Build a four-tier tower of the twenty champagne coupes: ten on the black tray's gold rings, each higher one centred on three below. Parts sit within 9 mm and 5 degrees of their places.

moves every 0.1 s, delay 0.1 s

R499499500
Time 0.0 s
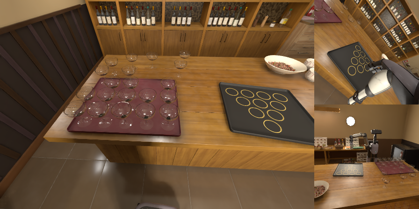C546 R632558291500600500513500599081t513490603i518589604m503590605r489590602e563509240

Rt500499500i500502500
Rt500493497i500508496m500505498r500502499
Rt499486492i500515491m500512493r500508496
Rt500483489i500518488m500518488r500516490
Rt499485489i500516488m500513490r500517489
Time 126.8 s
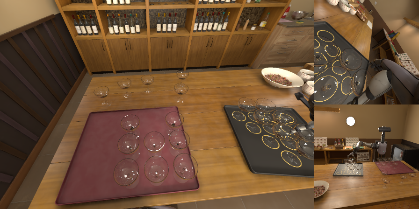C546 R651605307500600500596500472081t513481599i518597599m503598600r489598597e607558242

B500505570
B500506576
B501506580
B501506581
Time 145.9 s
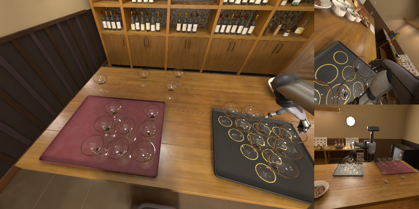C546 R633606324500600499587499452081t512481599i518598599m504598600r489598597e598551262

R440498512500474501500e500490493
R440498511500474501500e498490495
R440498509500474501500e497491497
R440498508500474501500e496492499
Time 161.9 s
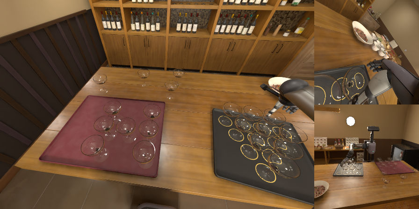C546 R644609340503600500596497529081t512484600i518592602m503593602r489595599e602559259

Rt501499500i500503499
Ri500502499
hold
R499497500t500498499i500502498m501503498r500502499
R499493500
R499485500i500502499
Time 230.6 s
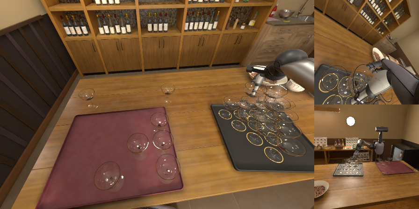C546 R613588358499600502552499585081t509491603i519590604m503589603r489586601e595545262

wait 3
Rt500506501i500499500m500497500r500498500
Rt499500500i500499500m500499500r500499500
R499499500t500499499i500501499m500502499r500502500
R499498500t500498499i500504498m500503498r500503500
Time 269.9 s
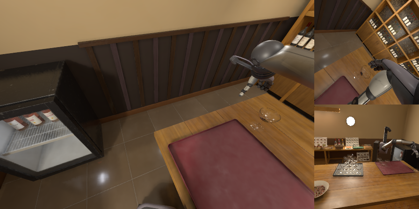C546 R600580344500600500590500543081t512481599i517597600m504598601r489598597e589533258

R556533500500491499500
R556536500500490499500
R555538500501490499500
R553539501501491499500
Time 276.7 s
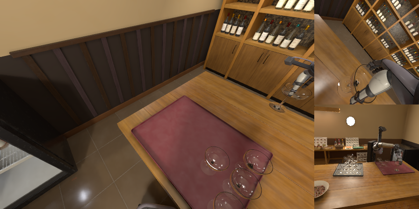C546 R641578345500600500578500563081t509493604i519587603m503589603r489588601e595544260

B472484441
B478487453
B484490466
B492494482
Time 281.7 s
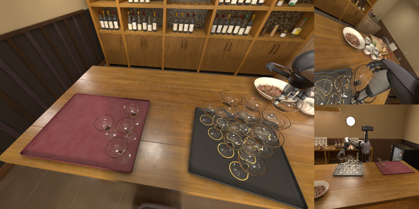C546 R627583334501600500595499532081t509493604i519587603m503589603r489587601e597538250

R494515498
R496510499
R497506499
hold
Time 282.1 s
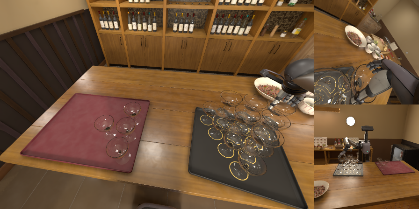C546 R625589333501600500595499532081t509493604i519587603m503589603r489587601e598540250

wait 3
Rt500506501i500498500m500498500r500498500
Rt500501500i500499500m500500501r500500501
R500499500t500499500i500502500m500502499r500502500
R500498500t500497499i500503500m500503498r500503500
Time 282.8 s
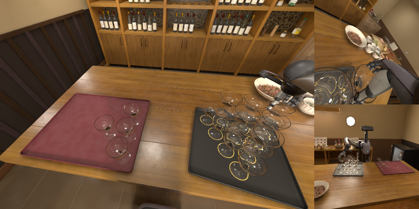C546 R625589333501600500595499532081t509492603i519588603m503590603r488589601e598540250

R501496500t500497499i500504500m500504497r500504500
R500494500t501492496i500508497m500509494r500509496
R499489500t502491495i499509495m500510495r501508496
R495483500500499500500t501493497i499506497m500507498
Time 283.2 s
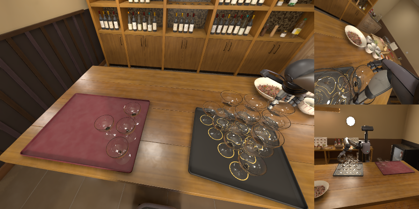C546 R626588333501600500595499532081t510485601i519596601m503598598r489596599e598539250

R485480501500498500500t502496498i499502498m500502501r501502499
R474480502500496500500i500499500m500497503
R457485504500490499500m500496503e495492497
R443491506500484500500e496493496
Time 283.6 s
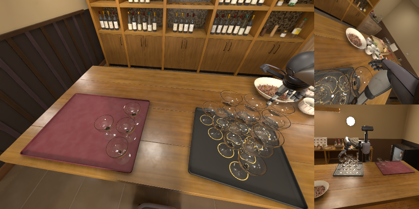C546 R621583334501600500594499534081t512481599i518598599m503600599r489598597e597537250

R432495508500479500500e496493497
R427497508500477500500e494491500
R424499508500477500500t500501500e492490503
R423499508500477500500e490490506
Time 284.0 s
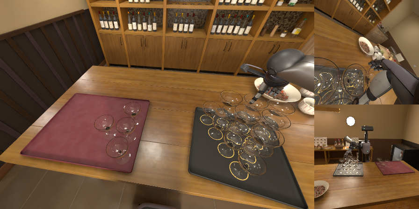C546 R598581337501600500583499556081t512481599i518597599m503598600r490598597e594534249

R423499508500476501500
R424499508500476501500
R424500508500476501500
R424500507500476501500e482491517
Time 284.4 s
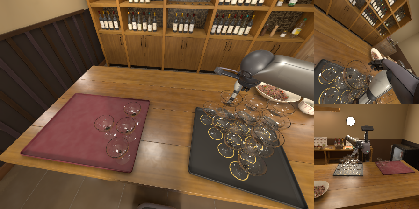C546 R578581339501600500568499573081t512482599i518597599m503598600r490598597e591531251

R424503508500476500500e481493519
R425507508500476500500e480495522
R426512508500476500500e478496524
R426516508500476501500e477498526
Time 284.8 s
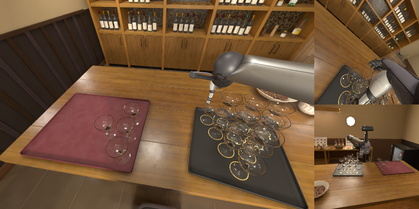C546 R554582342501600500547499588081t512482599i518597599m503598600r490598597e585528257

R426518507500476501500e475500528
R426519507500476501500e473502529
R426520507500476501500e470504530
R426520508500476501500e468506531
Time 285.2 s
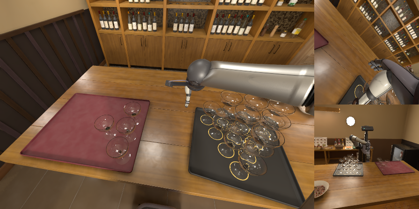C546 R532588345501600500523499597081t512482599i518597599m503598600r490598597e577528265

R426520508500476501500e466508531
R427520508500476501500e465511531
R427520507500476500500e463514531
R427520507500476500500e462518530
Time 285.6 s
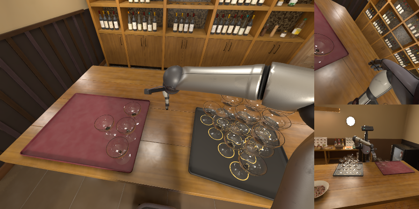C546 R509595347501600500497500600081t512482599i518597599m503598600r490598597e567530275

R427520507500477500500e460521529
R427520507500477501500e459524527
R429521507501477501500e459527525
R433522507501478501500e460530522
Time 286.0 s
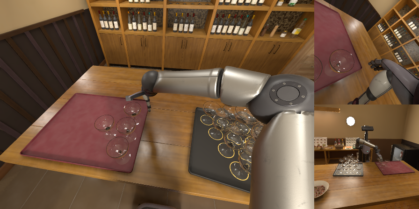C546 R484602350501600500469501595081t512482599i518597599m503598600r490598597e551538286

R445520505501481501500
R458516504500486501500
R475509502
hold
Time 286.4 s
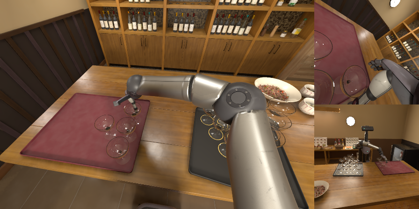C546 R469607352500600500453500588081t512482599i518597599m503598600r490598597e542545291

R496501499501498500500
R499500499
hold
hold
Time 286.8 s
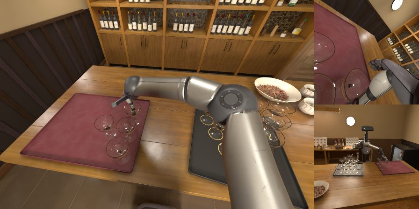C546 R468608352500600500451500587081t512482599i518597599m503598600r490598597e541546291

R500502499
R500506499
R500514499
R500520499
R500521499
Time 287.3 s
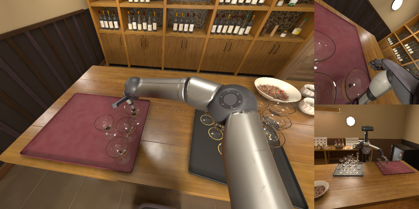C546 R468610352500600500451500587081t512482599i518597599m503598600r490598597e540547292

R500518499
R500511499
hold
hold
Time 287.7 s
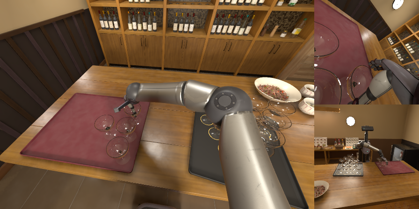C546 R468615352500600500451500587081t512482599i518597599m503598600r490598597e540548292

hold
hold
Rt502502502i500497502m500496502r499495502
Rt502507503i500495502m500495501
Rt501507503m500495501r499495502
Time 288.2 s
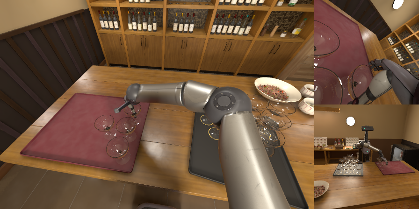C546 R468616352500600500451500587081t513484600i518595601m503595602r489595599e540548292

Rt496505502i500495502m500495501r500495502
Rt495510503i500495502m500495501r500495502
Rt496510503i500495502m500495501r500495501
Rt494510503i500495502m500495501r500495501
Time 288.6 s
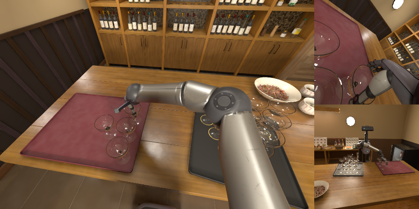C546 R468616352500600500451500587081t510492603i518589603m503589602r489589601e540548293

Rt494511502i500495502m500495501r500495501
Ri500495502r500495501
Rt498514502i500495501r500495501
Rt501513502i500495501m500495500
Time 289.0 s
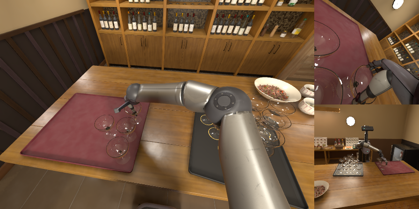C546 R468616352500600500451500587081t505492603i518586604m503589603r488587601e540548293

Rt502513503r501495501
hold
hold
R500493500
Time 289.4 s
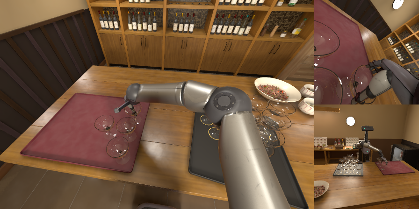C546 R468616352500600500451500587081t507492603i518586604m503589603r489586601e540548293

R501484501500501500500
R508474504500504500500e508492497
R517467508500508500500
R530463513500515500500
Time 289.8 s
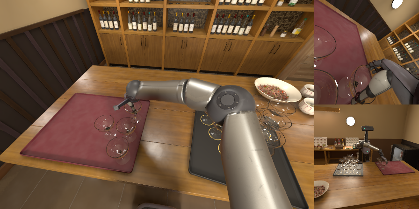C546 R469611352500600500453500588081t507492603i518586604m503589602r489587601e540547292

R541462517500520500500
R549463519500524500500
R553465519500526500500
R554465517500527500500e518483489
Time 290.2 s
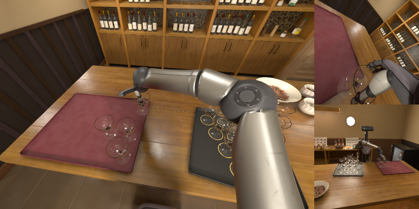C546 R481600358500600500472500596081t507492603i518586604m503589602r489587601e545542289

R555466515500527500500e518485489
R556466513500527500500e517486489
R557466511501526500500e515485488
R557466508500526499500e514486487
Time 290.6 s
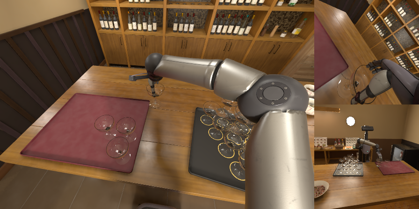C546 R501589363499600500505500600081t507492603i518586604m503589602r489587601e552535285

R557466506500526499500e513487488
R558465503500527499500e512488488
R558466501500527499500
R558466498500527500500
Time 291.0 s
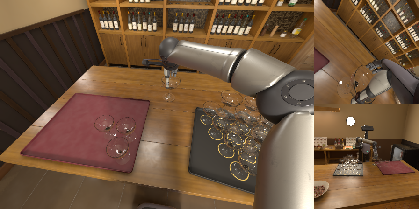C546 R517580365500600500530500596081t507492603i518586604m503589602r489587601e555532282

R557466496500526500500
R557466492500526500500
R557466490500526499500e510491488
R556465487500526499500e510492488
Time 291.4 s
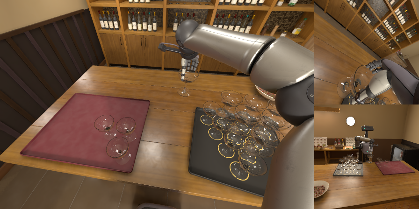C546 R535569364499600500555500583081t507492603i518586604m503589602r489587601e559529278

R555467484500527499500e510493489
R555469480500527499500
R556474476500527499500
R556480472500526500500
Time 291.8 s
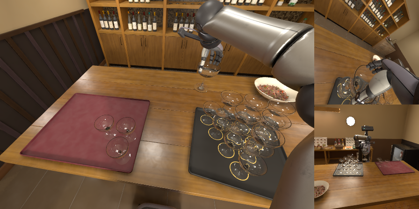C546 R553559360500600500577500564081t507492603i518586604m503589602r489587601e562526274

R556486468500526500500
R555491464500526500500e523494479
R553493460499527499500e524495477
R550493456499527499500e525496475
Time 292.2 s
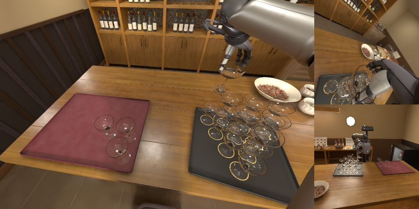C546 R573555348500600500593500536081t507492603i518586604m503589602r489587601e570523266

R546493453499527499500
R543493449500526500500
R539493447500526500500
R535493444500526500500
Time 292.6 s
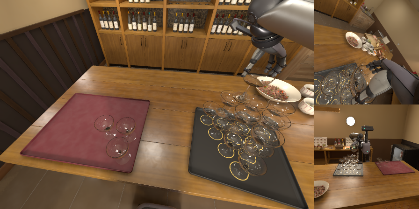C546 R588553333500600501600500508081t507492603i518586604m503589602r489587601e577521257

R531494445499526500500
R524495451499522500500e517500471
R517496461499517500500
R509497475499511499500
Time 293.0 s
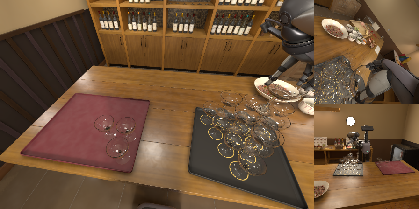C546 R596552319500600500599500485081t507492603i518586604m503589602r489587601e581521249

hold
hold
hold
hold
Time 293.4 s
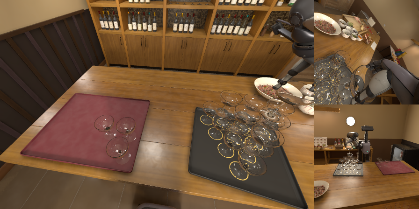C546 R598552315500600500598500478081t507492603i518586604m503589602r489587601e583521245

R497505500500500499500
R495512501501500498500
R495518501
R496521501
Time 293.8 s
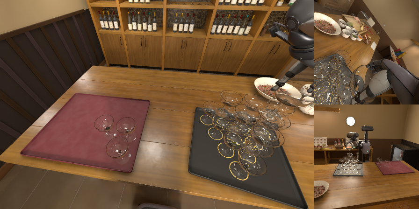C546 R598554315502600500597498478081t507492603i518586604m503589602r489587601e583521245

R498519500500500499500
R498515499
R498510499
R498506500
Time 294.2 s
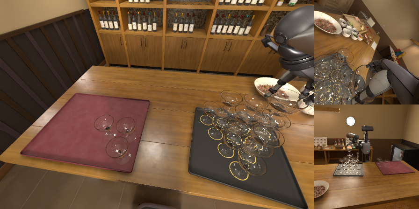C546 R597560315503600500597497478081t507492603i518586604m503589602r489587601e584522245

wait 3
Rt500506501i500498500m500498500r500498500
R499500499t499500500i500499500m500499500r500499500
R499499499t500499500i500501500m500502499r500501500
R500498499t500498499i500503500m500503498r500503500
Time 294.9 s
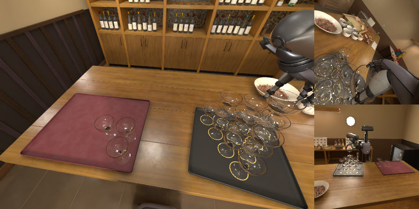C546 R597561315503600500597497478081t507491603i518586604m503589602r489587601e585522245

R500497499t500498499m500505497r500504500
R500495500t501492496i500508497m500510495r500510496e502502500
R499489501t503491496i500510495m500510496r501509496
R497483504500499500500t504493497i499508496m500507498
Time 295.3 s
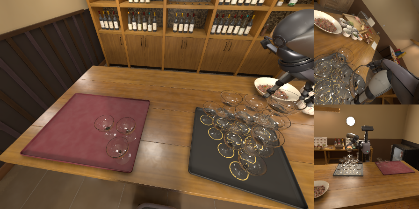C546 R598560315503600500597497478081t508486601i518592602m503597598r489594600e585522245

R492481513500497500500m500501502
R487482522500494500500t503499500i499500500m500497504
R480488535500488500500
R474494545500481500500t501500500i500499500
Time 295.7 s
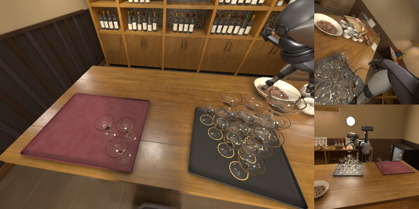C546 R596555319502600500598498481081t512481599i517598599m503599600r490598597e581521250

R468501550500477500500e482503531
R464507550500475500500e484506531
R461512548500474500500
R459515545500473500500
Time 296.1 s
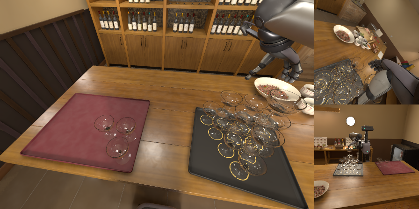C546 R588555332502600500600498501081t512481599i517597599m503598601r490598597e576521257

R456516542500473500500
R454517540500474500500
R451517537500474501500
R449517535500474501500e485510522
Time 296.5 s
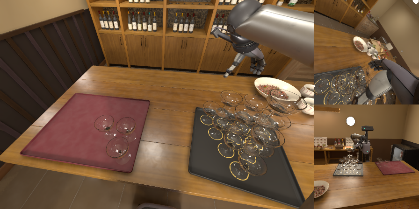C546 R573561348502600500594498533081t512481599i518597599m503598601r490598597e569524267

R447517531500473501500e486510520
R446517528500474500500e486510519
R445517525500474500500
R443517522500474500500
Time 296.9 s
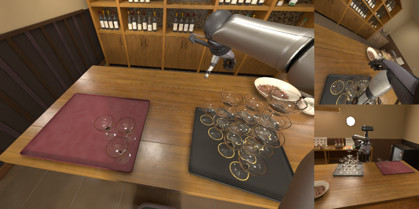C546 R559565357502600500583499555081t512481599i518597599m503598601r490598597e566526272

R441517519500474501500
R440517515500473501500
R440517512500473501500e486509513
R440517509500474501500e487510513
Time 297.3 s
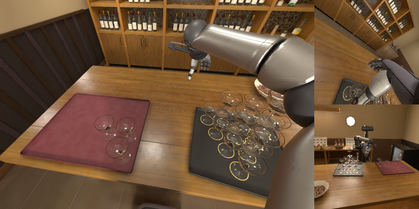C546 R542571364502600500564499577081t512481599i518597599m503598601r490598597e560529277

R439517506500474501500e486510512
R439517502500474501500e485509511
R438517499500474500500e485509510
R438517496500474500500
